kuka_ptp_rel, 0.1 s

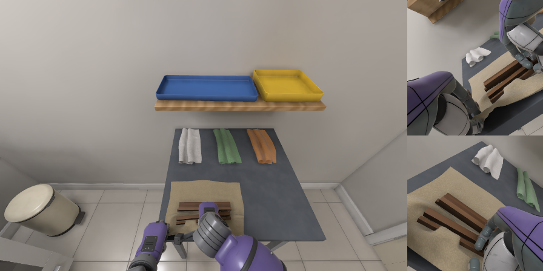R joints 14 13 -49 111 -16 -81 51, 305 -5 10, -14 0 -99, 99 0 -14, 6, tips 18 32 106, 18 62 108, 6 43 74, -10 40 66. L joints -12 34 -38 124 -43 -52 69, 268 129 25, 26 0 -97, -97 0 -26, 0, tips 16 -44 122, 21 -57 125, 4 -55 124, -13 -52 122. Torso joints 495. Base. Head 0 45. Camera 131 0 631, 71 0 -70, 0 -100 0

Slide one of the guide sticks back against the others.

R: PTP_REL {A1 0.30, A2 -0.14, A3 0.16, A4 -0.31, A5 0.23, A6 0.05, A7 -0.16}
R: GRIP(6.0)
